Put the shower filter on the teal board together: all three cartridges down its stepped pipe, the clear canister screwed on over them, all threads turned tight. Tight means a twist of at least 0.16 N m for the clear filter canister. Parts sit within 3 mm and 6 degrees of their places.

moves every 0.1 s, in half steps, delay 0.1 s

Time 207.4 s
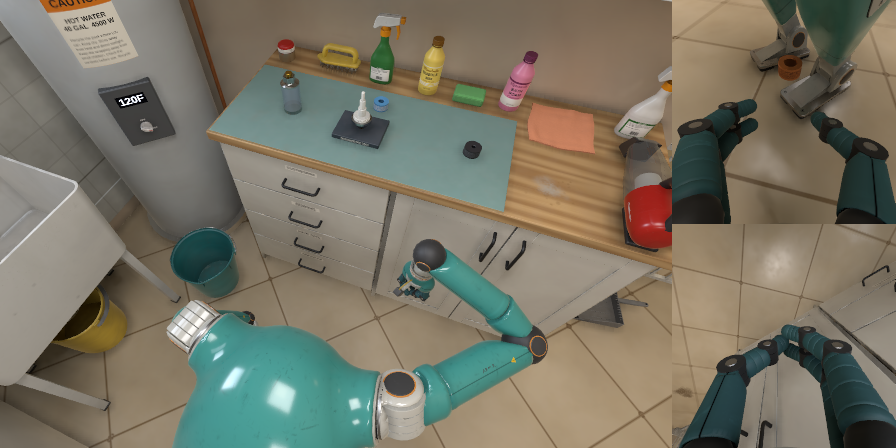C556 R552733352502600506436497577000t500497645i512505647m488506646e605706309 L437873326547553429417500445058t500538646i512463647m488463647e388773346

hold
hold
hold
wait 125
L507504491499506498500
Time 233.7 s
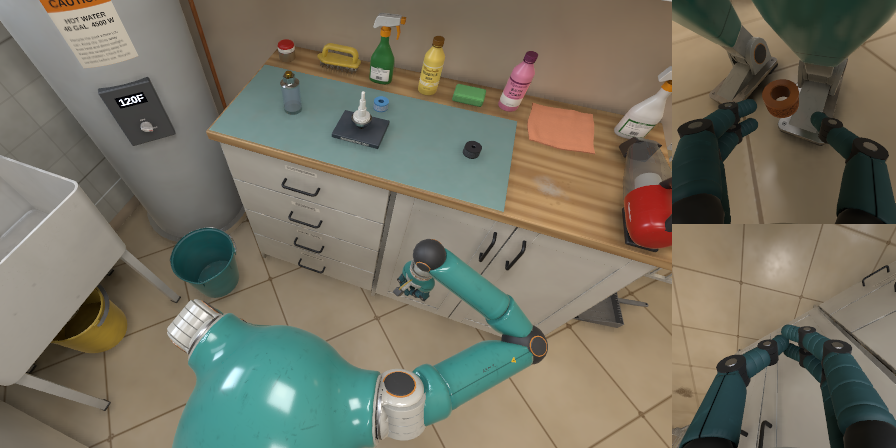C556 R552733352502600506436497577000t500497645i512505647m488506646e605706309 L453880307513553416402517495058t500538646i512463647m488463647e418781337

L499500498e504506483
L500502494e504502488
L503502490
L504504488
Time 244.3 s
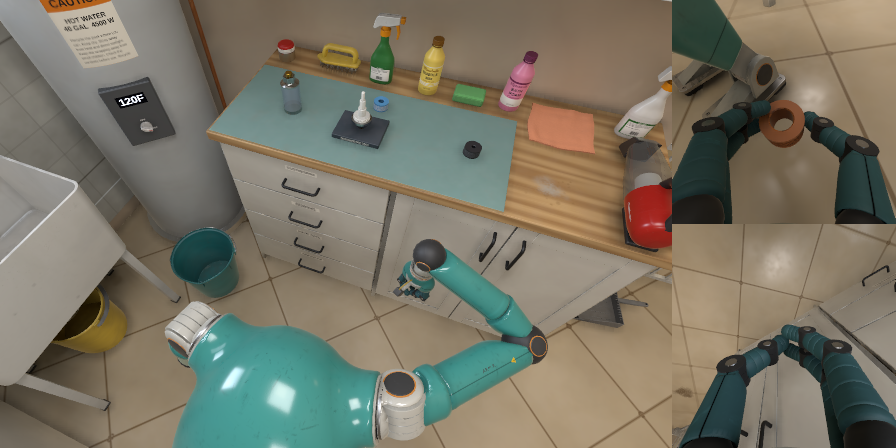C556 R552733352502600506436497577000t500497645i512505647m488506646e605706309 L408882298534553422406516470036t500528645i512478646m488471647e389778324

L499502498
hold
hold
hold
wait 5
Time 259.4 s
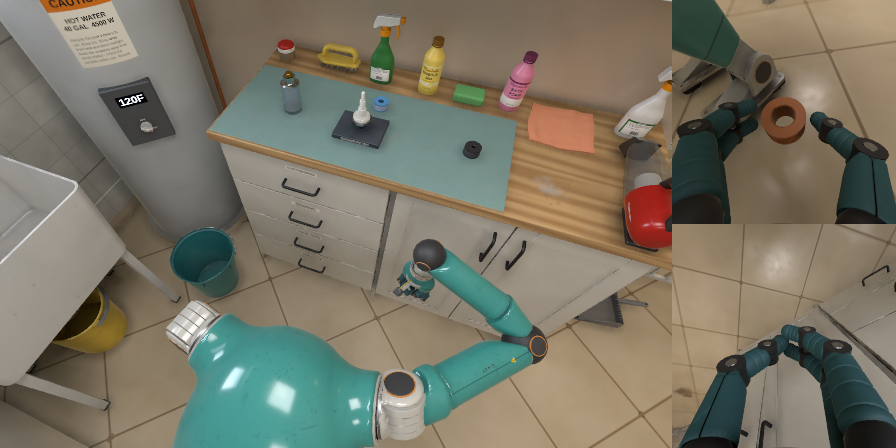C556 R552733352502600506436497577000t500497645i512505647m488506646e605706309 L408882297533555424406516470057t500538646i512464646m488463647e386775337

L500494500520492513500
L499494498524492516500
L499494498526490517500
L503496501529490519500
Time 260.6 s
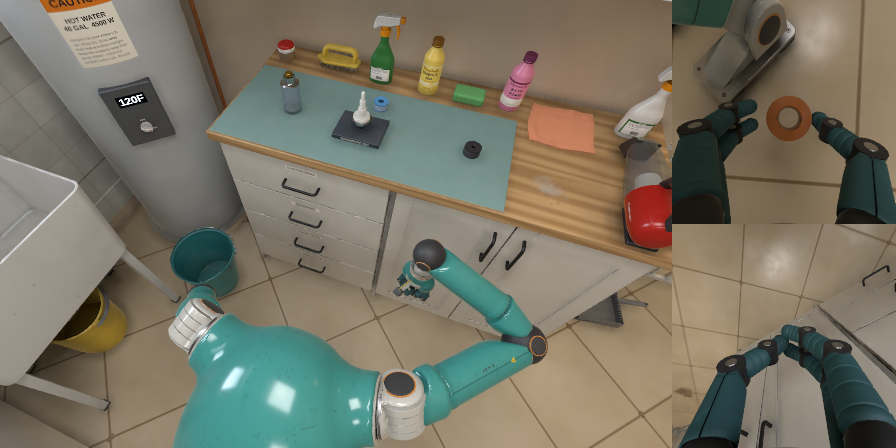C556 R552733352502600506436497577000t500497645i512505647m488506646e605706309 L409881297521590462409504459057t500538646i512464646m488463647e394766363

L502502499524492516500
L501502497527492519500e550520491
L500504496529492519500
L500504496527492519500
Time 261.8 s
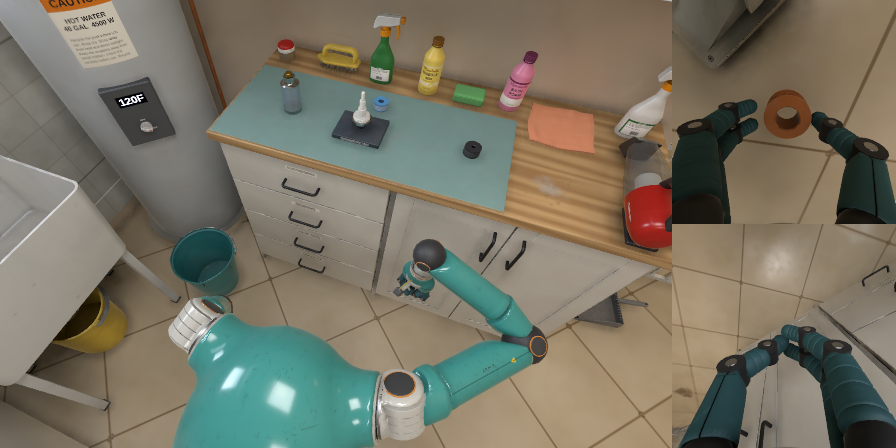C556 R552733352502600506436497577000t500497645i512505647m488506646e605706309 L409882298502600496414500449057t500538646i512464646m488463647e403773356

hold
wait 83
Rt500499500i500499499m500500499 Lt500495500i500505500m500505500
Rt500488502i500510501m500510501
Rt500473502i500520500m500521501 Lt500495500m500505500
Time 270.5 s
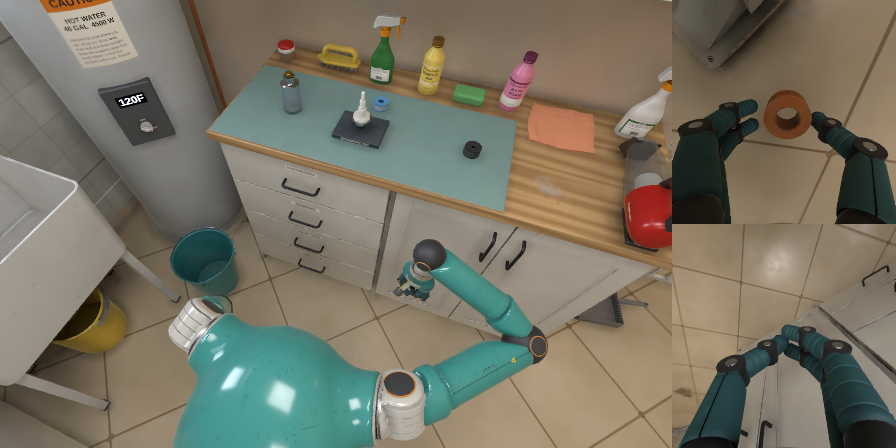C556 R552733352502600506436497577003t500490646i512510647m488511647e605706309 L409882297503600495414500449050t500534646i512467646m488467647e403773356

Rt500470501i500526500m500528501 Lt500498500i500505500m500505500
Rt500477499i500523499m500522499 Lt500500499i500505500m500506500
Rm500513499 Lt500501500m500506500
Li500505500m500506500
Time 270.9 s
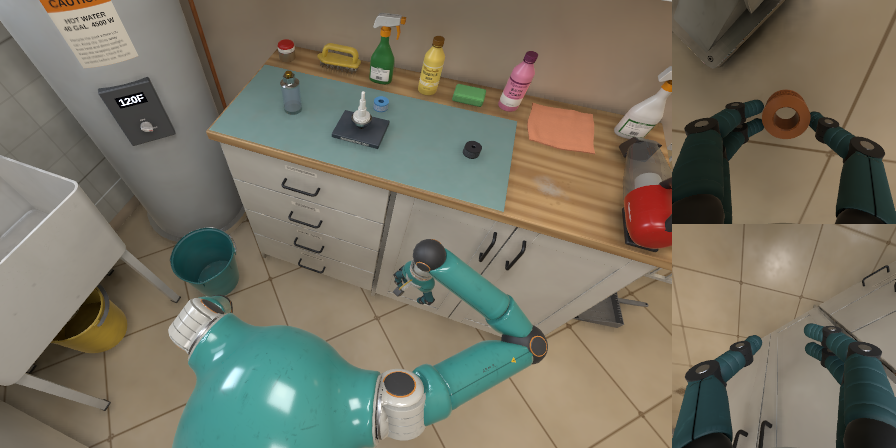C556 R552733352502600506436497577055t500463646i512535647m488536647e605706309 L409882297503600496414500449044t500534645i512472646m488473647e403773356

Ri500503500 Li500505500m500506500
Li500501500m500506500
Li500499500m500506500
Lt500489498i500507499m500507498
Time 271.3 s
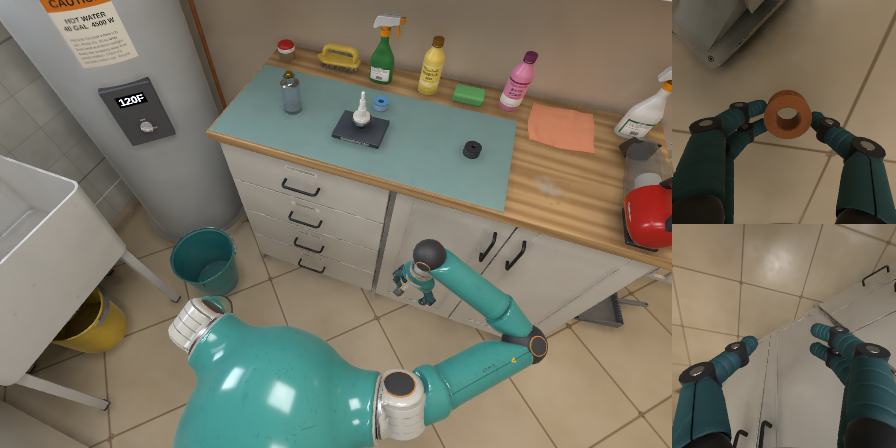C556 R552733352502600506436497577057t500462645i512536647m488537646e605706309 L409882298503600496414500449042t500535646i512474647m488478647e403773356

L500500500t500475493i500518495m500517494
Lt500464486i500526491m500525489
Lt500465485i500526490m500526488
R502500495 L500494500t500464485i500528489m500528488
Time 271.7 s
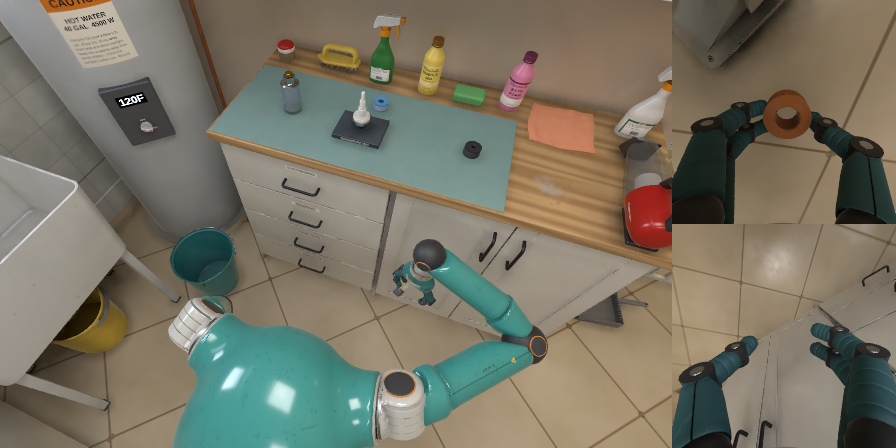C556 R552733352502600506436497577057t500462645i512536647m488537646e605706309 L409882298503600496414500449037t500531645i512475646m488479647e403773356

R512498480e513476469 L500478500t500465486e478490509
R519494467e521456444 L499464507e462482517
R520492460e522448431 L495458519500496500500e454472525
R522494459e516450427 L493456535500494500500e445462530
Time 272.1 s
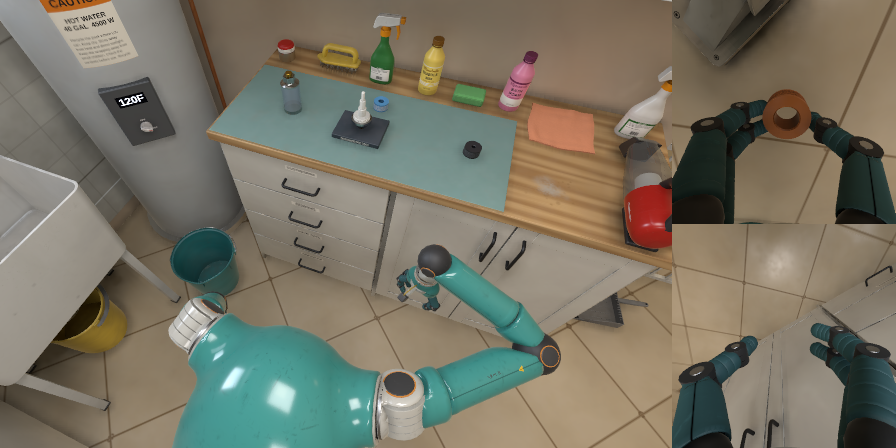C556 R555732346502600506436497577057t500462645i512536647m488537646e609699299 L409876299503600495414500449037t500531645i512475646m488479647e396770359

R522494459e511456425 L489450554500492500500e430446534
R522494457 L485446564500492500500e424436537
R523492456 L484444569500492500500
R522494459 L487444570499490498500
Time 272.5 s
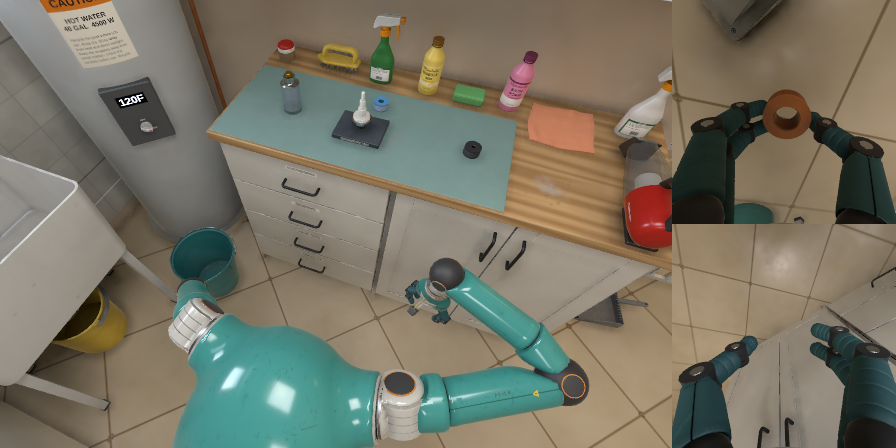C556 R560730336502600506436497577057t500462645i512536647m488537646e610689282 L406864312502600496417499444037t500531645i512475646m488479647e383757367

R519494467 L489444569499490498500e454428536
R514496475 L491444568502490499500e455426529
L495444569502490499500
L501442573500488500500
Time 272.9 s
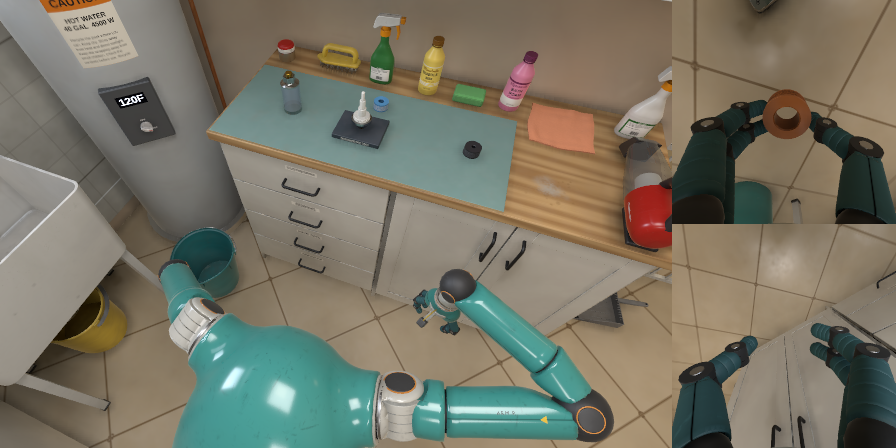C556 R563730331503600506436497577057t500462645i512536647m488537646e608680270 L404851329503600496423500437037t500531645i512475646m488479647e374741375

L504440576500480500500
L511438577500476500500
L517436581500472500500e488416524
L522436582499472498500e494418522
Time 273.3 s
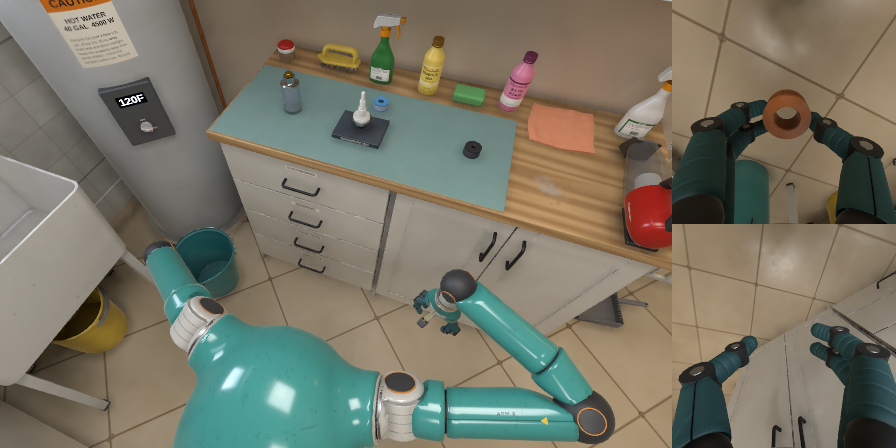C556 R563730331502600506436497577057t500462645i512536647m488537646e608680271 L407837346504600497436500423037t500531645i512475646m488479647e370723381

L524434583499472498500
L526434582500472500500
L528436581500472500500
L527436580500472500500
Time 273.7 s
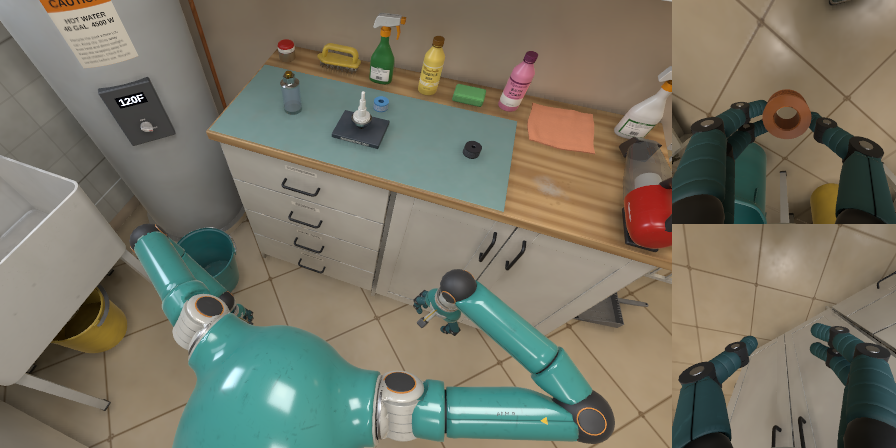C556 R563730331502600506436497577057t500462645i512536647m488537646e608681271 L412823364504600497453500412037t500531645i512475646m488479647e368706382

L526434580500472500500
L527430578502470499500
L527426573502470499500
L526420565499470498500
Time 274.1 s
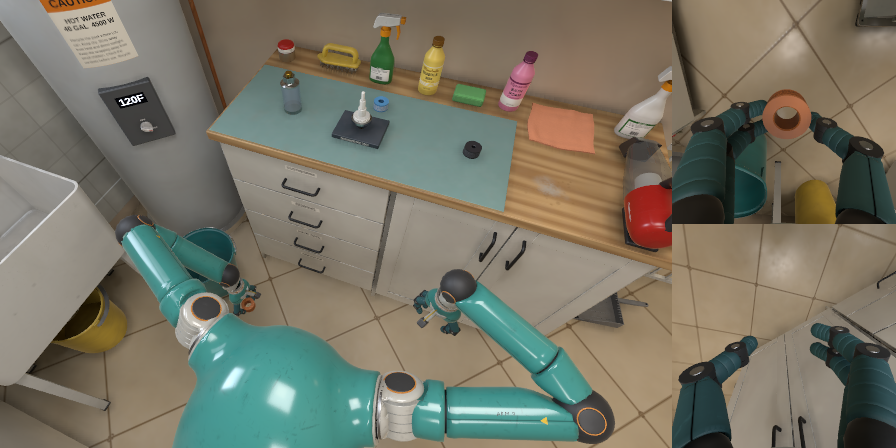C556 R563730331502600506436497577057t500462645i512536647m488537646e608681271 L418808381505600499473500404037t500531645i512475646m488479647e365695380

L525414557499468498500
L525408546500466500500
L522402534498466501500
L520398524498466501500
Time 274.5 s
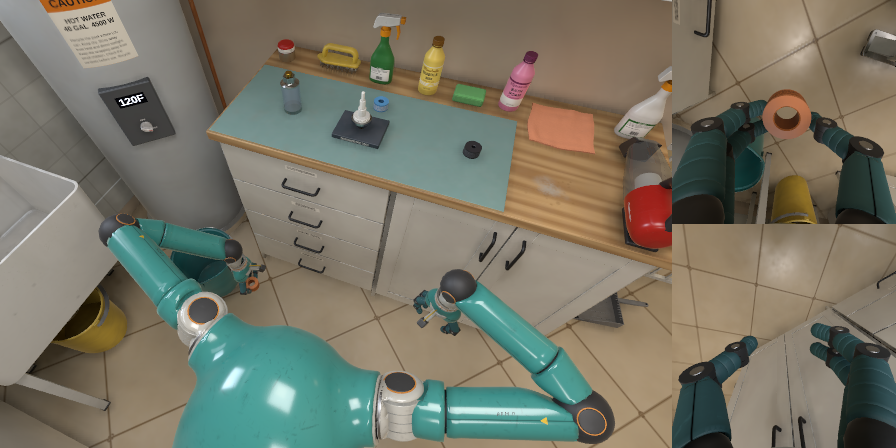C556 R563730331502600506436497577057t500462645i512536647m488537646e608681271 L422790389505600500495500400037t500531645i512475646m488479647e361687374

L519396514500464500500
L519396503500466500500
L515396494500468500500
L514396488499468498500
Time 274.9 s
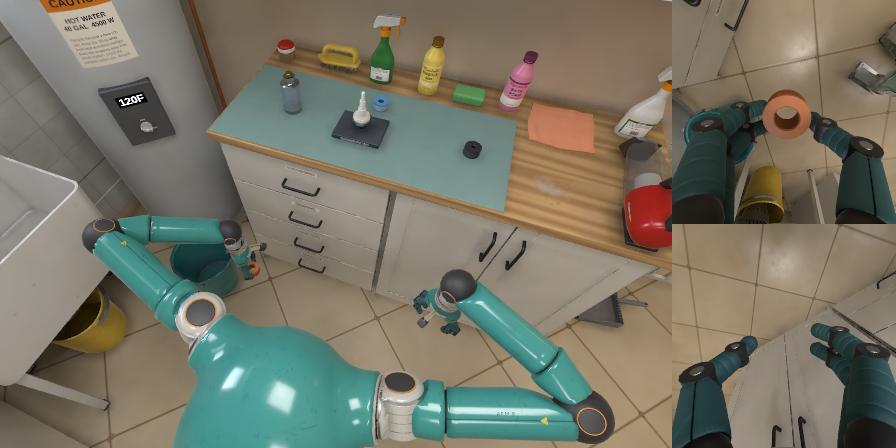C556 R563730331502600506436497577057t500462645i512536647m488537646e608681271 L426767391505600501520500402037t500531645i512475646m488479647e356682367

L514396481499468498500
L513396480498470501500
L512396482498470501500
L512398482498470501500
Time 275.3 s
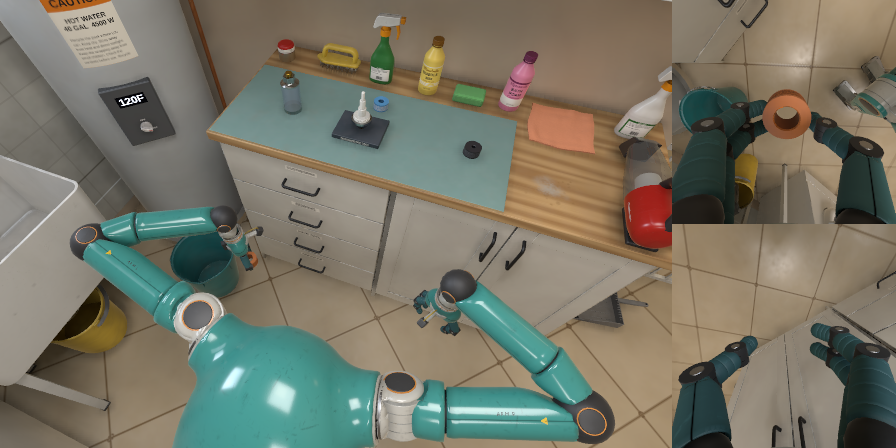C556 R563730331502600506436497577057t500462645i512536647m488537646e608681271 L428745387505600503542500409037t500531645i512475646m488479647e354680363

L512402482498470501500
L511414485497474499500
L508438488499482498500
L506464493500490500500
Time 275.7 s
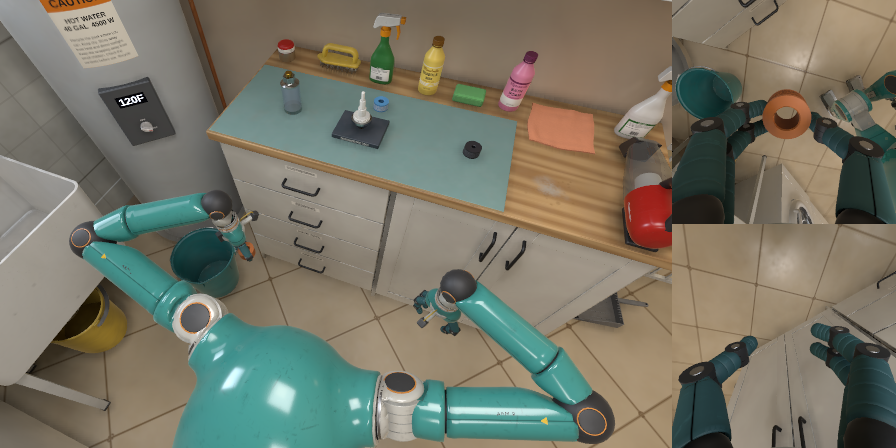C556 R563730331502600506436497577057t500462645i512536647m488537646e608681271 L430726384505600504559500420037t500531645i512475646m488479647e355678364

L503482497
L500494500498498501500
hold
hold
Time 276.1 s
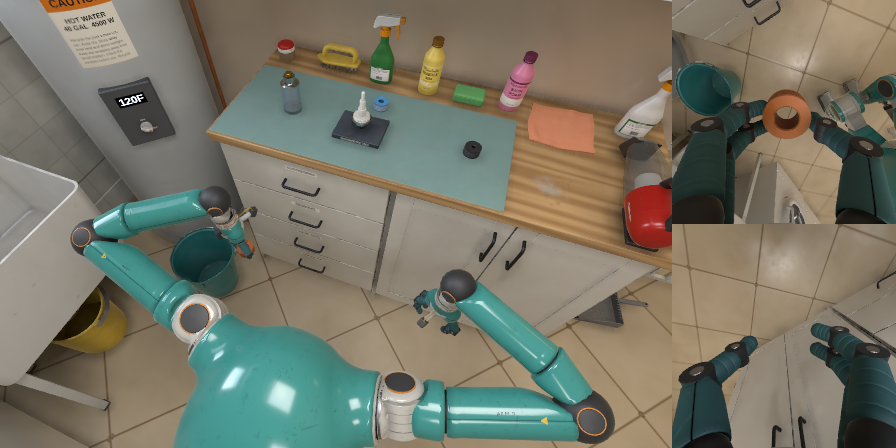C556 R563730331502600506436497577057t500462645i512536647m488537646e608681271 L431725384504600503561500421037t500531645i512475646m488479647e356678364

hold
R502498499 L500498500
R501492497e497490493 L500492500e500492500
R499486498e498486494 L500484500e499482498
R500478500502500499500e499484498 L500476500502500499500e500472496
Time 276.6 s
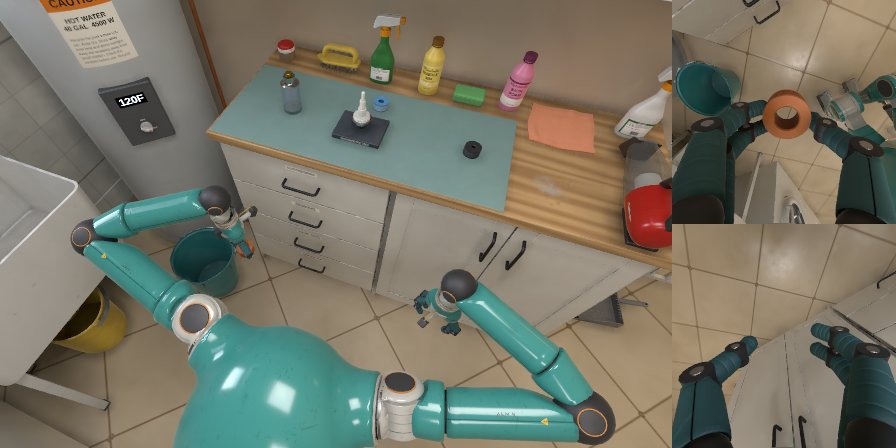C556 R563728331502600506436497577057t500462645i512536647m488537646e608679270 L431723384504600503561500420037t500531645i512475646m488479647e356676364

R500472500e502482499 L500470500e500464494
R500464500e501476502 L500464500e500456494
R500458500e501474504 L500458500e500452496
R500450500e501476504 L500452500e500452496
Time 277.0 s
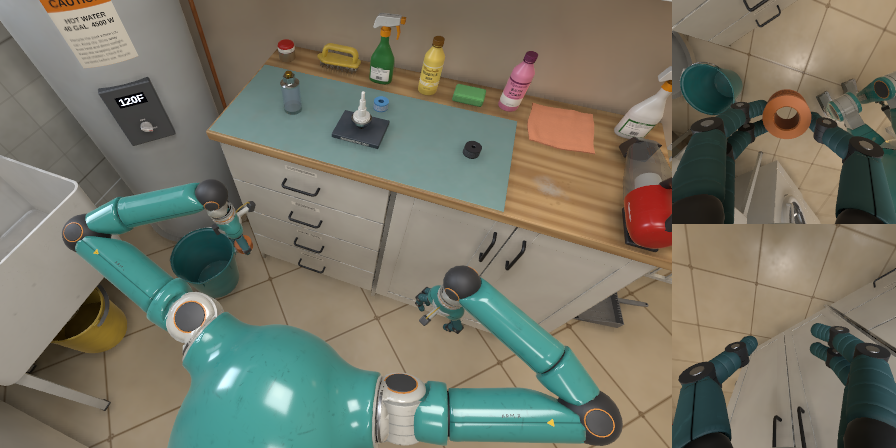C556 R563720331503600507436497577057t500462645i512536647m488537646e608674270 L431715384504600503561500420037t500531645i512475646m488479647e356667363

R499450498e500476506 L500450500e501454497
R498458501e500476504 L500456500e501458497
R500464500e500476504 L500460500e501462497
R500468500e500478500 L500466500e501464497
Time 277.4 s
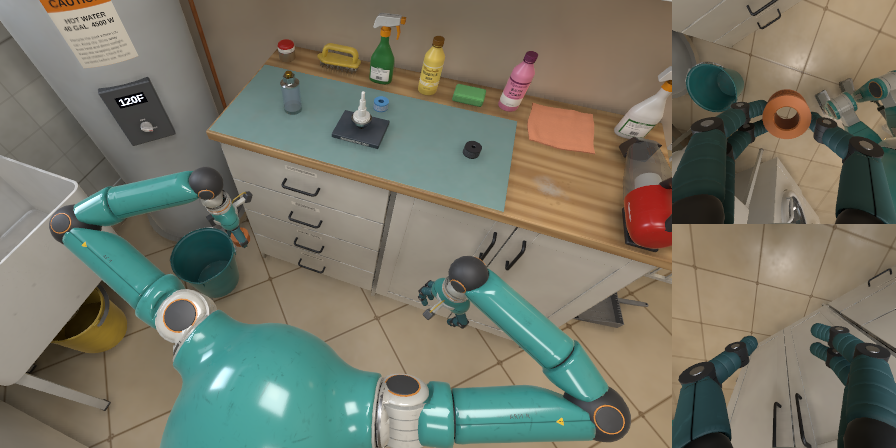C556 R563711331503600507436497577057t500462645i512536647m488537646e608668271 L431706384504600503561500420037t500531645i512475646m488479647e356658362

R500468500e500476500 L500468500e499466498
R500466500e499476503 L500466500e499468498
R500468500e499478503 L500468500e499470498
R501470502e500478500 L500470500e500470500
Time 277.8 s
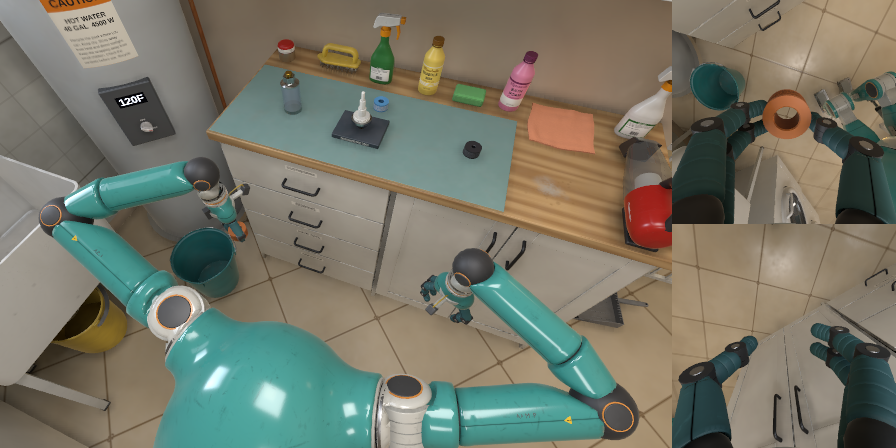C556 R563704331503600507436497577057t500462645i512536647m488537646e608663272 L431699384504600503561500421037t500531645i512475646m488479647e356651362

R500468500e500474500 L500468500e500468500
R500462500e498470501 L500462500e499462498
R500460500e498468501 L500458500e501460497
R500462500e498470501 L500460500502500499500e502464499
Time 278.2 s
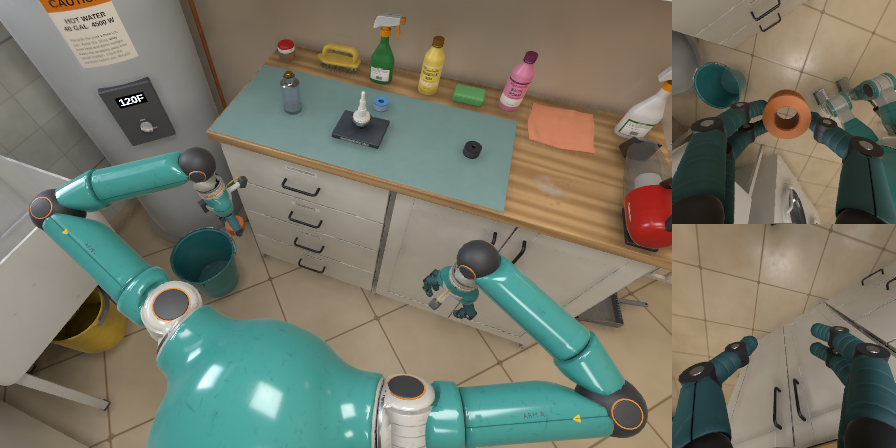C556 R563695331503600507436497577057t500462645i512536647m488537646e608657272 L431690384504600503561500420037t500531645i512475646m488479647e357643361

R498462501e498468501 L500460500e502462499
R501458502e498464501 L500458500e502458499
R500454500e498462501 L500454500e502456499
R500452500e498462501 L500452500e502456499
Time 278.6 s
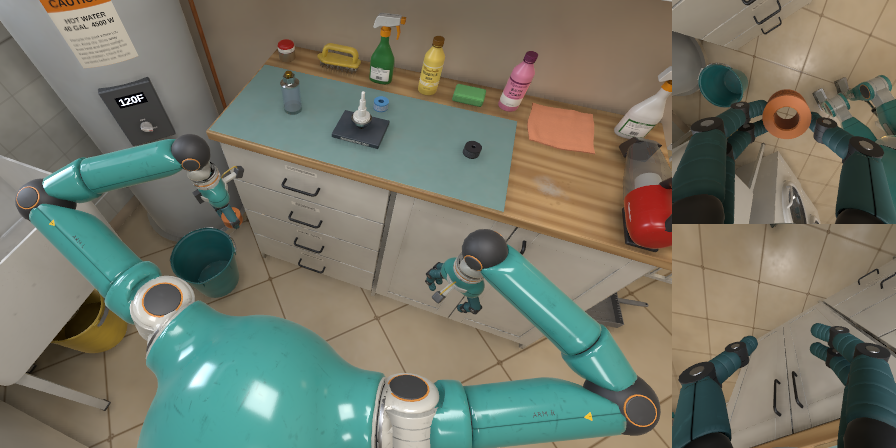C556 R563687331503600507436497577057t500462645i512536647m488537646e607649273 L431682384505600504561500420037t500531645i512475646m488479647e357635361

R500454500e497460499 L500452500e502456499
R500454500e497460499 L500452500e502456499
R500452500502500499500e497458499 L500454500e501454497
R500452500e497456497 L500452500e500452496
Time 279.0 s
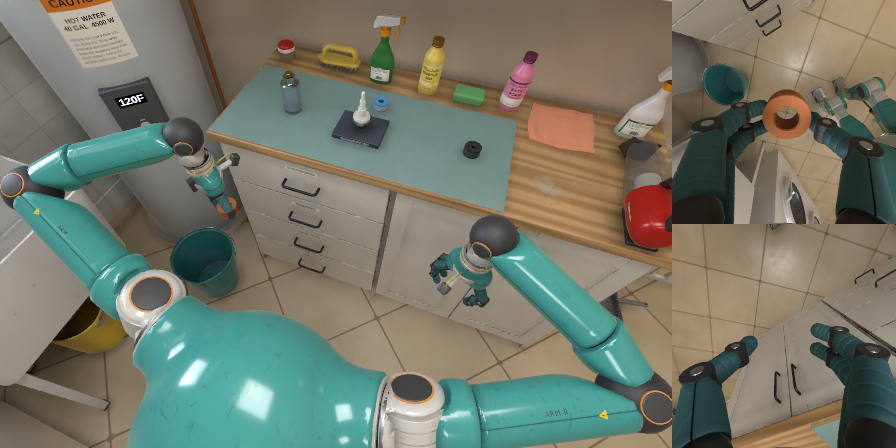C556 R563676331503600507436496577057t500462645i512536647m488537646e607640273 L431671384505600504561500421037t500531645i512475646m488479647e357625361

R500454500e497458497 L500454500e501456497
R500456500e497460499 L500454500e501456497
R500458500e497458497 L500456500e500456496
R499462498e496462495 L499460498502500499500e500460496
